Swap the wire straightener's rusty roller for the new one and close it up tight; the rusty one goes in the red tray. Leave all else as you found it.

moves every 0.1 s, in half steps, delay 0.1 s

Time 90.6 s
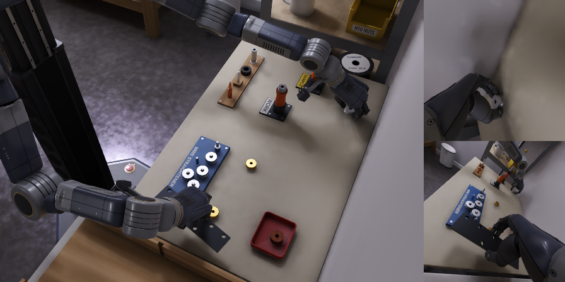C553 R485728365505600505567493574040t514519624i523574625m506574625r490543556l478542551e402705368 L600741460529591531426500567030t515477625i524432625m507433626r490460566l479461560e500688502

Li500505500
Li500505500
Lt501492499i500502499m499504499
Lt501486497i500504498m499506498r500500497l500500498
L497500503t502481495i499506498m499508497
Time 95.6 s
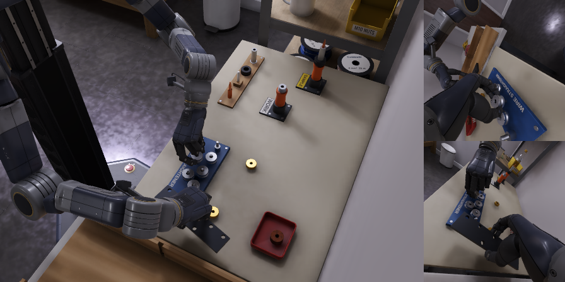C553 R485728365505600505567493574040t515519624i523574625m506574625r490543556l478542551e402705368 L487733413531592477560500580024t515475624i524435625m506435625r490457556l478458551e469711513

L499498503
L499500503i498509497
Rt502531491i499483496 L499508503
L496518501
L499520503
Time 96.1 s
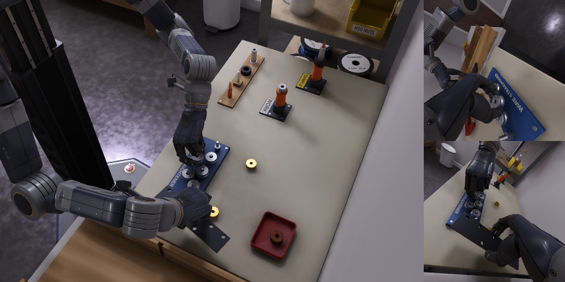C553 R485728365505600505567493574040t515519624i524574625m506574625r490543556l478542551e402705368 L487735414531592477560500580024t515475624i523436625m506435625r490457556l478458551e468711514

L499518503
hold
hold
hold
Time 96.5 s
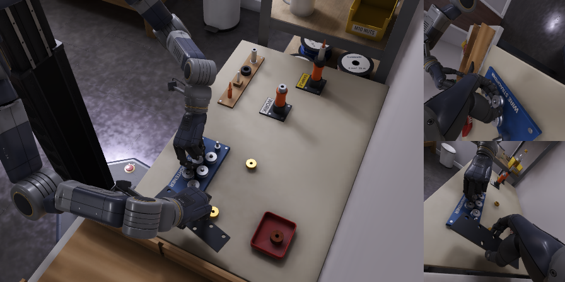C553 R485728365505600505567493574040t515519624i524574625m506574625r490543556l478542551e402705368 L487738414531592477560500580024t515475624i523436625m506435625r490457556l478458551e466712514

L498500501t501488497i499506498m500505498
Lt500496499i500502499m500502499
L499500503t500501500i500499500m500499500
Lt500502500i500498500m500498500
Lt500503500i500497500m500496500
Lt500503500i500497500m500496500
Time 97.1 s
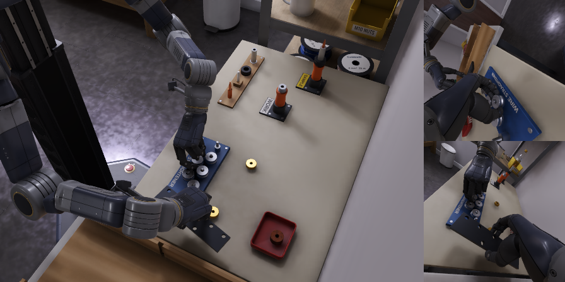C553 R485728365505600505567493574040t515519624i524574625m506574625r490543556l478542551e402705368 L487738414531592477560500580028t515477625i524434625m506434625r490457556l478458551e466712514

Lt500502500m500496500
Lm500496501
Lm500495501
hold
R499494503 L496496500m500495501
R498488505500506500500 L496482500m500495501
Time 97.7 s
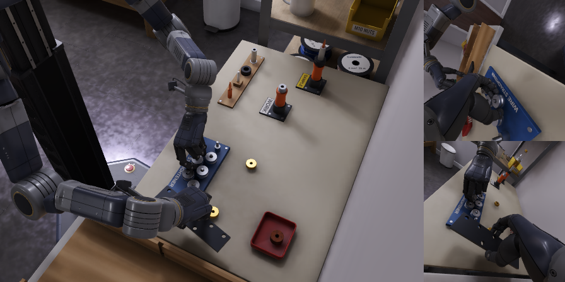C553 R485728365505600505567493574040t515519624i524574625m506574625r490543556l478542551e402705368 L487738414531592477560500580033t515479625i524431625m506432624r490457556l478458551e466712514

R499482509498514501500 L499468503
R499482520498524501500t504531492m500486496 L507460506500494504500t500499500i500499500r500502502l500501502
R500482532498530501500 L517460511499486509500i500498500m501501500r500501504l500501503
R499484541498534501500 L533464519501480513500r500503504l501502506
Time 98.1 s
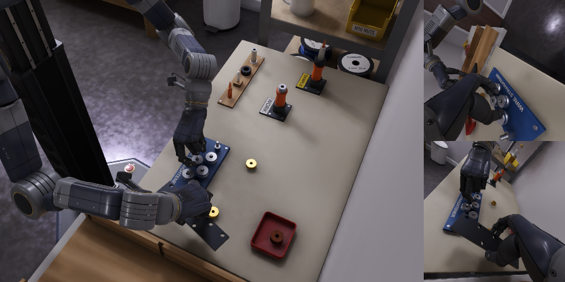C553 R485725368505600504576494564040t515519624i524573625m506574625r490543556l478542551e400708372 L488731414529593478557502582035t515479625i524430625m506427625r490458557l478459552e470710513

R500488545496534501500 L548470524502474516500t500499500r500501506l500501504
R502492544498534501500 L556478528503472518500r500500504
R502492542498536501500 L557484529502472516500r500500504l500500502
R500494543498536501500 L557486529502470516500
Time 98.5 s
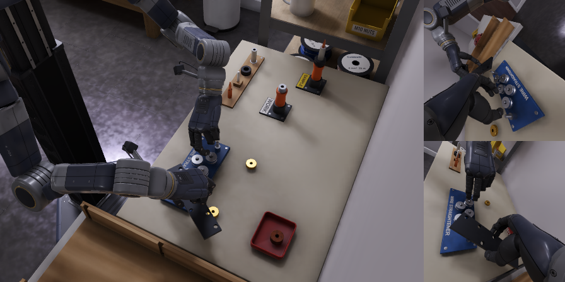C553 R486724377504600501591496542040t515518625i524573625m507574625r490543556l478542551e397712380 L498725420521596484540506591034t515478625i524429625m507428625r490459563l478460556e473708514

R500496545497536499500 L557486529504470516500r500500502l501500502
R502496544497536499500 L557486529505472513500
R500496543497534499500 L557486529505470513500r500500501e527480509
R500496543497534499500 L558488529505470513500l500501501
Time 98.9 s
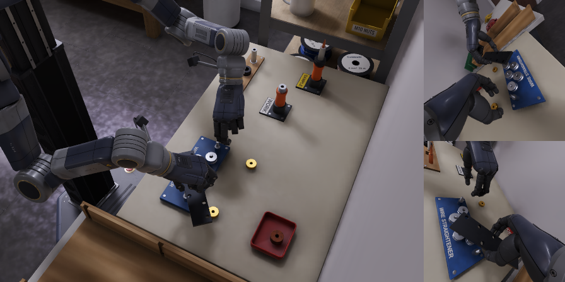C553 R487723387504600498599496516040t515518625i524573625m507574625r490543556l478542551e395715387 L511723426512599491518507598034t515478625i524429625m507428625r490459565l479460558e478705516

R500498543497536499500 L557490529505470513500
R502498542497536499500 L553496526507472512500
R500500543497536499500 L551502525508474510500
R499502541499536498500 L534508517506480509500
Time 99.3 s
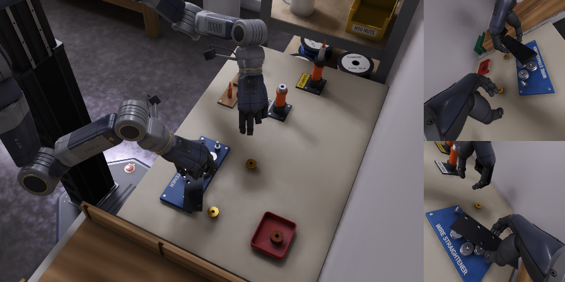C553 R487724396504600494599496489040t515518625i524573625m507574625r490543556l478542551e395716391 L524721432503600497495503600034t515478625i524429625m507428625r490460566l478461559e482702517

R501502540499536498500 L517514511504486505500
R500506539497534499500t504532491i497483496 L506510504
R500510534497532497500
R498512522499526496500 L496498500500500500500
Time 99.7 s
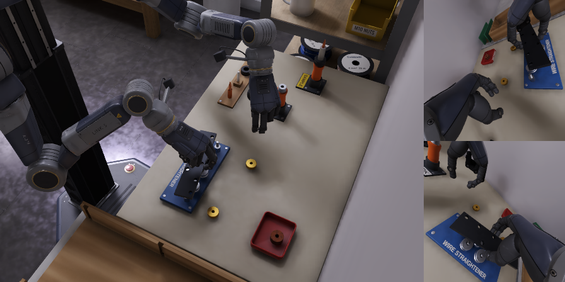C553 R488726404503600492593494464040t516518625i524574625m507574625r490543556l478542551e399716394 L528724435500600500487500599034t515478625i524429625m507428625r490460566l478461559e483702516

R498510511499518498500
R497504503
R498498501499502498500
Rt501532491
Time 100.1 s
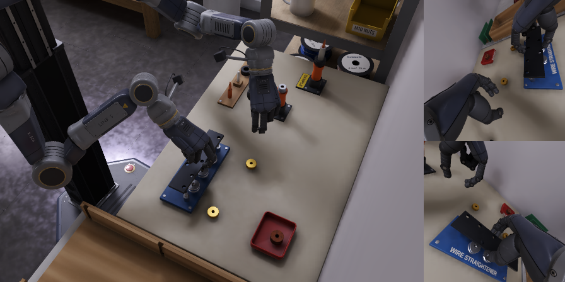C553 R488728407504599490588492454040t517518625i523574625m507573625r490543556l478542551e399716394 L527724435500600500487500599034t515478625i524429625m507428625r490460566l478461559e483702516

R496496500500500500500
R496496500
hold
L497498499
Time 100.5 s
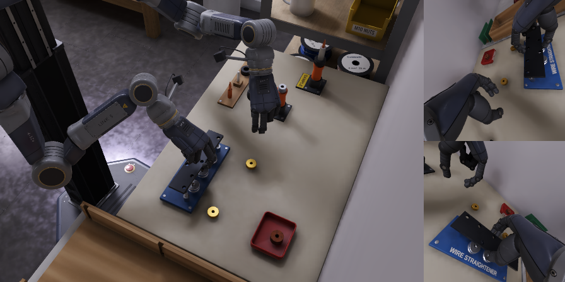C553 R488728407504599490588492453040t516518625i523574625m507573625r490543556l478542551e399716395 L527724435500600500487500599034t515478625i524429625m507428625r490460566l478461559e483702516

R497498497
L497498499
R496496500 L497498499
Re505498491
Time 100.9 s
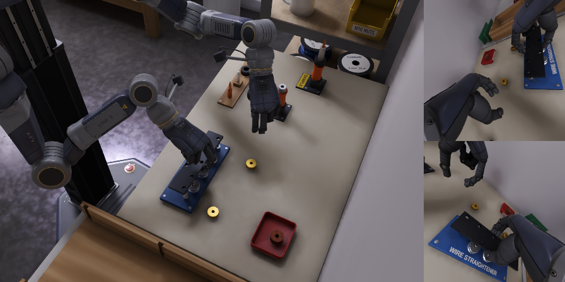C553 R488728406504599490588492453040t516518625i523574625m507573625r490543556l478542551e399716395 L527724434500600500487500599034t515478625i524429625m507428625r490460566l478461559e483702516

Rt501532491i499483496
hold
hold
R497498499500498500500
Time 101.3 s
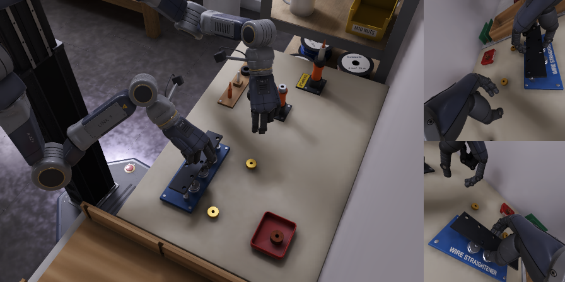C553 R488728406504599490588492453040t515519625i524574625m507574626r490543556l478542551e399716394 L527724434500600500487500599034t515478625i524429625m507428625r490460566l478461559e483702516

R497500499500496500500
R497500499500496500500
R497498499500496500500
hold
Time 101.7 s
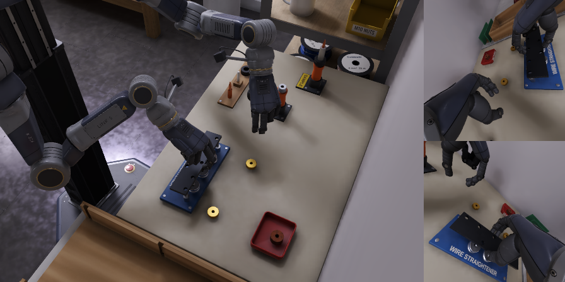C553 R488729406504599490589492456040t515519625i524573625m507574626r490543556l478542551e398716394 L527724434500600500487500599034t515478625i524429625m507428625r490460566l478461559e483702516

hold
R498496501498502501500
R498498501498506501500
R498502501
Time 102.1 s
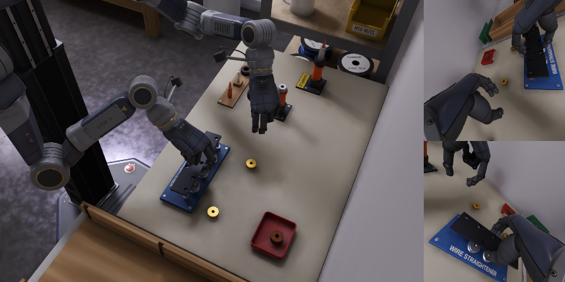C553 R488729406503599490589493456040t515519625i524573625m507574626r490543556l478542551e399716394 L527724434500600500487500599034t515478625i524429625m507428625r490460566l478461559e483702516

R497506499
R496508500
R496506501
R498502501
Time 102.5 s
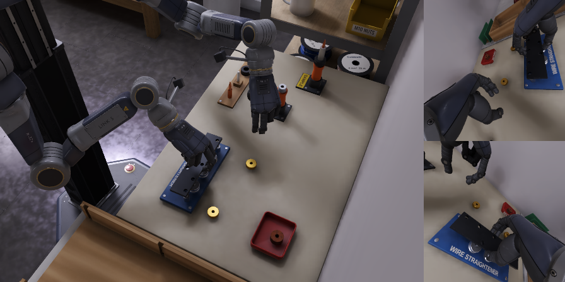C553 R488731406503599490589493454040t515519625i524573625m507574626r490543556l478542551e398716394 L527724434500600500487500599034t515478625i524429625m507428625r490460566l478461559e483702516

hold
R497496499
hold
hold
hold
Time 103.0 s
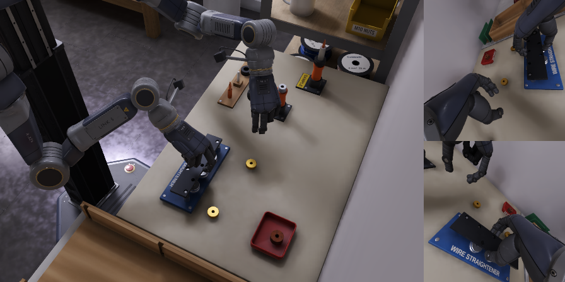C553 R488732406503599490589492454040t515519625i524573625m507574626r490543556l478542551e398716394 L527724434500600500487500599034t515478625i524429625m507428625r490460566l478461559e483702516

R496502500
R496510500
R498514501
R498512501
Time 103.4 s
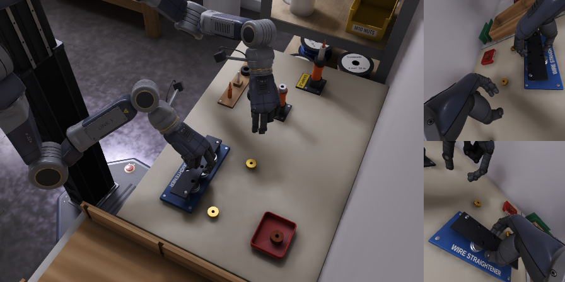C553 R488734406503599490588493454040t515519625i524573625m507574626r490543556l478542551e396717395 L527724434500600500487500599034t515478625i524429625m507428625r490460566l478461559e483702516

hold
hold
hold
R497500499t501516497i499491499m499493498 L495500493500496500500t500504500i500496500m500496500
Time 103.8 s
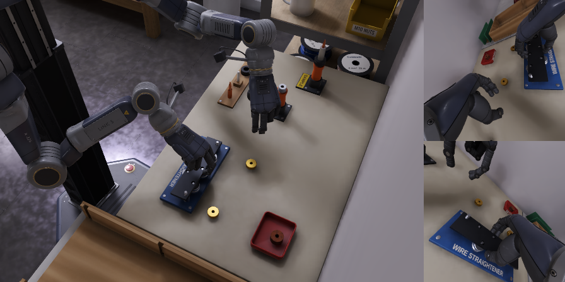C553 R488735406503599490588492454040t515519625i524573625m507574626r490543556l478542551e396717395 L527724434500600500487500599034t515478625i524429625m507428625r490460566l478461559e483702516

Rt500501500i500499500m500499500 L495502487500494500500
R497498499t500499500i500502500m500502500 L494504479500492500500
R497494499t500498500i500503500m500503500 L494506472500490500500
R496480501t500497500i500504500m500504500 L491510465499486498500
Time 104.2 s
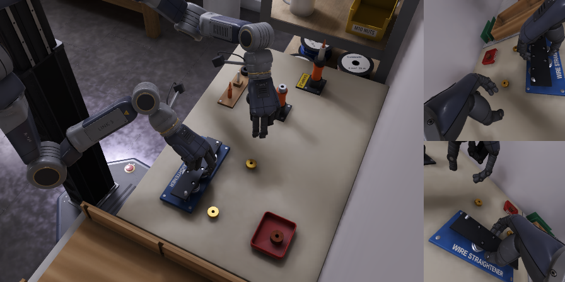C553 R488735406503599490588492454045t515516625i524576625m507576626r490543556l478542551e396717395 L527725430499600500481500598042t515482624i524425625m507425625r490460566l478461559e483702514

R497466499500498500500 L491512461499482498500
R501464491501488502500t500497500i500499500m500501500r500499502l500499501 L491512456500482500500
R503470481501478502500t500500499i500499500l501497503 L491514454500482500500e508500477
R508482467501472504500t500502500r500500505l501497504 L491518456500480500500
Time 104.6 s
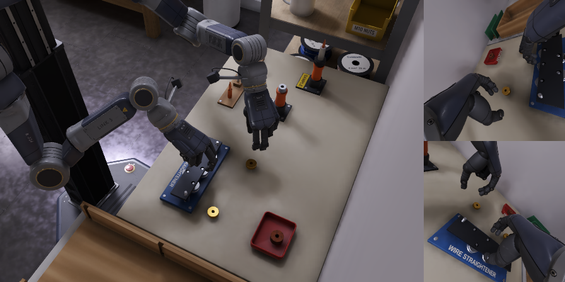C553 R488728404503599490592493462049t515513625i524577625m506578626r490542557l478541552e398716393 L525728421500600500467500595042t515482624i524425625m507424625r490460566l478461559e483703509

R512492459504466505500r500499504l500500504 L491518461499482498500
R513498456504464505500t500502500m500499500r500499507l500500503 L492518469499484498500
R513500456503464503500 L494518479500486500500
R511502457503464501500r500499504l501500502 L495516487500490500500
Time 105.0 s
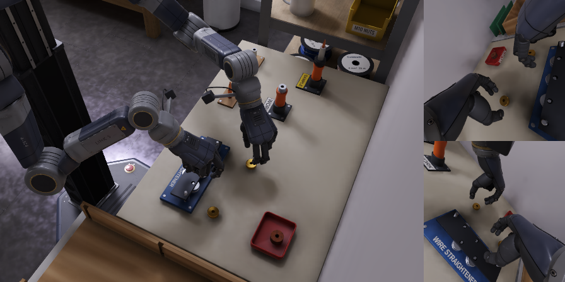C553 R492727395501600494599498487046t515516625i524577625m506578626r490540564l478540556e398715389 L524733414500600500456500590042t515482624i524425625m507424625r490460566l478461559e483705505

R513504456503466501500r500500502 L497512493
R513504456503466503500l501500502 L497506499500498500500
R513506456503464503500
R512510459503464501500
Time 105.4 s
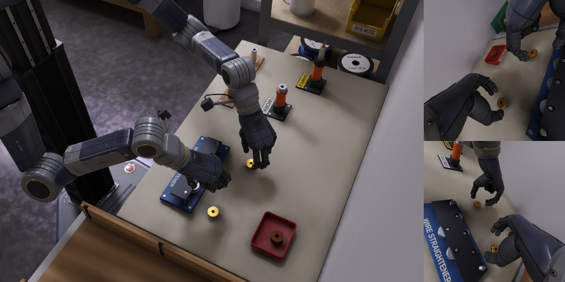C553 R495729386501600496599500514046t515516625i524577625m506577626r490540566l479540558e400712382 L524734413500600500453500588042t515482624i524425625m507424625r490460566l478461559e482705504

R512512459503464501500l500500501
R511514461503466501500 L498498501
R510516466503468501500l500499501e518476463
R506518478503474501500
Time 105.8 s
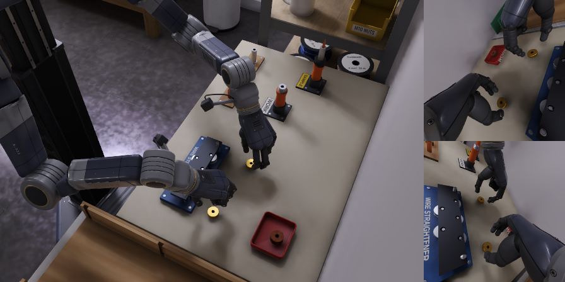C553 R498732377500600499592500539046t515516624i524577625m506577626r490540566l478539559e404708375 L524734413500600500453500588042t515482624i524425625m507424625r490460566l478461559e482705504

R502516489502482499500
hold
R498500501
R498498501500500500500
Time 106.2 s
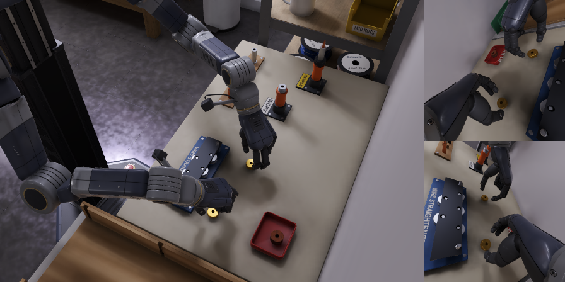C553 R498734376501600500588500547046t515516624i524577625m506577626r490540566l478539560e405707373 L524734413500600500453500588042t515482624i524425625m507424625r490460566l478461559e482705504

R498500501
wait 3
R499500503 L499500503
hold
hold
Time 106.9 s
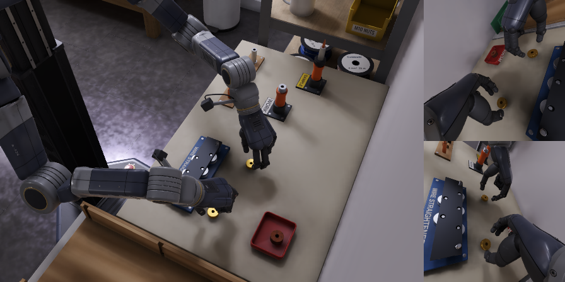C553 R498735376500600500588500547046t515516624i524577625m506577626r490540566l478539560e405707373 L524735413500600500453500588042t515482624i524425625m507424625r490460566l478461559e482705504

L498498501
hold
R496506501t500503500i500498500m500498499 L498506501
R494518502t500510498i499495499m500494498r500500498l501501499 L498518501
R494528502t500504500i499498500m500497500r500500499l501500500 L498528501
R496530501t500499500m500500501r500500501 L498530501
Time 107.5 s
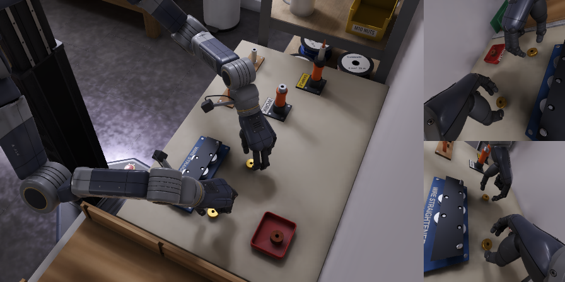C553 R498738376500600500588500547037t515522624i524574625m506574624r490540565l479539559e404708375 L524737413500600500453500589042t515482624i524425625m507424625r490460566l478461559e480706504

R498522501i500502501m500502501r500500501 L498522501
L498510501
hold
R496498501
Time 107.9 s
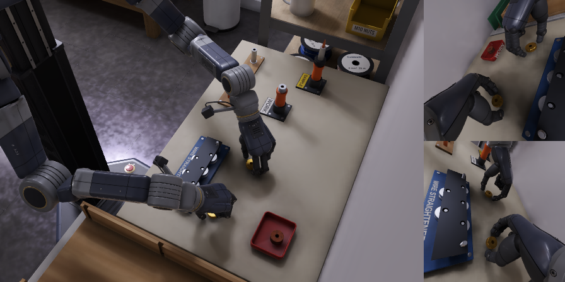C553 R498741376500600500588500547042t515519624i523576626m506575626r490540566l479539559e403709375 L524741413500600500453500588042t515482624i524425625m507424625r490460566l478461559e479707504

hold
Rt500505500i500493499m500494499 Lt500493500i500504500m500505500
hold
Rt500505500m500495500 Li500504500m500505500
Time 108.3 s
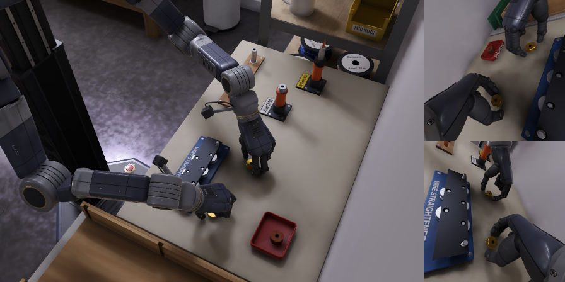C553 R498741376500600500588500547036t515521624i523572625m506572625r490540566l479539559e403709376 L524741413500600500453500588037t515479625i524427625m507427625r490460566l478461559e479707504

Rt500504500i500496500m500496500 Lt500495500i500504500m500505500
Rt500503500i500496500m500496500 Lt500496500i500504500m500505500
Rt500504500m500495500 Lt500496500i500504500m500505500
Rt500504500i500496500m500496500 Lt500500499i500504500m500501500
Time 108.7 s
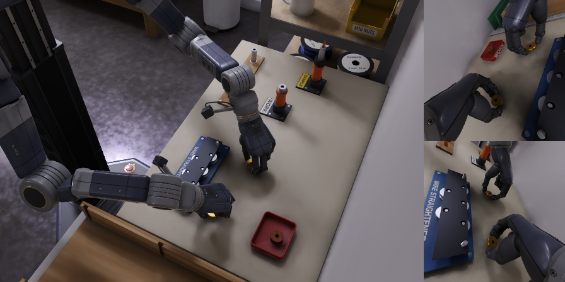C553 R498741376500600500588500547026t515525624i523566625m506567625r490540566l479539559e403709376 L524741413500600500453500588026t515473625i524432625m507433626r490460566l478461559e479707504

Rt500499500i500496500m500501500 Li500504500
Rt500501500i500501500m500499500 Lt500499499i500499500m500501499
Rt500508498i500499499m500496498r500500499l500500499 Lt501491499i499501500m500504499r500500499
Rt501515497i500497499m500493498r500500497l500500497 Lt501486497i499504499m499507498r500500497l501500497
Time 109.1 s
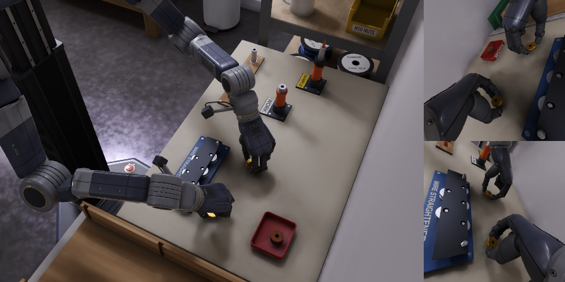C553 R498741376500600500588500547026t515525625i523565625m506566625r490540566l479539559e403709376 L524741413500600500453500588026t515474624i524434625m507433625r490460566l478461559e479707504

Rt500509498i500497499m500496499l501500497 Lt501489498m499505498
R498492501t500509498i499496499m499495498r500500497 L498490501499498498500t501489498m500506498r500500497
R498480501t500510498i499495499m499494498r500500497l501501497 L498476501t501489497i499506498m500507497r500500497l501499497
R491464504500492500500t500511497m500493497 L486462508500492500500t501488497m500507498
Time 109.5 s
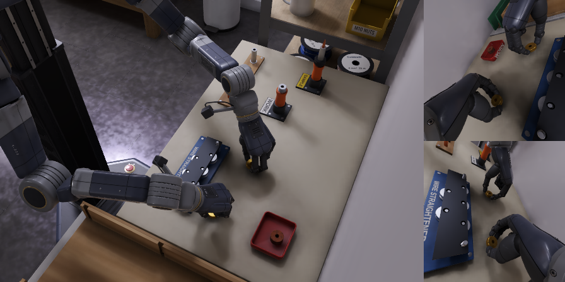C553 R498740376500600500588500547023t516527624i524565625m506566625r490540563l479539556e403708375 L524740413500600500453500588023t515472624i524434625m506434625r490460562l479461556e479707504

R478452511500482500500t500512497i499494499m500492498r500500497l500500498 L465452516500484500500r500500497e493504505
R464450518500476500500t501513496r500501497l500500498 L447450525500476500500t501486496i499507498m500508497r500500497l500500498e478512509
R452452525500474500500t501515496i499493498m500491497l500500498 L435454532500474500500t501484495l500500498
R445460530500472500500t501517495i499492497m500490496r500501497l500501498 L428464537502474499500t501483495i499508498m500509497r500499498
